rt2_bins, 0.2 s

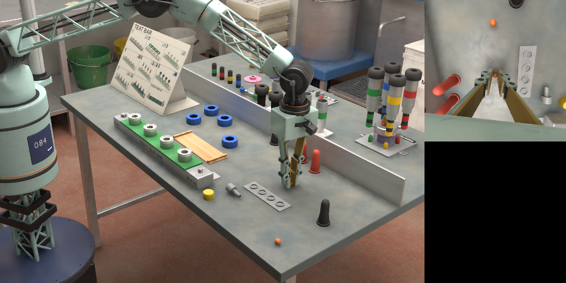R 1063 61 30, 1 0 -100, -61 -79 0, 17. Base. Camera 1433 -1360 939, -36 80 -47, 91 41 0

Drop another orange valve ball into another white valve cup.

0 126 129 138 128 128 128 235 128 128 128
